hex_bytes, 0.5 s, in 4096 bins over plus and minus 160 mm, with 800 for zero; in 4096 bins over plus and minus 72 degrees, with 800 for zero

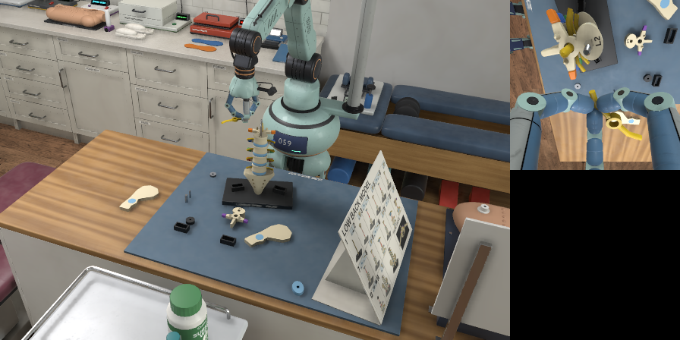R -13 742 1352, -1 100 0, -76 -1 -65, 5, tips 0 -10 132, 10 5 132, -9 4 132. Base. Camera 1054, 2 57 82, 100 -3 0

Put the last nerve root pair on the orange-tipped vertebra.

8D3532732801800A91FFF800800800800800800800800800800800800
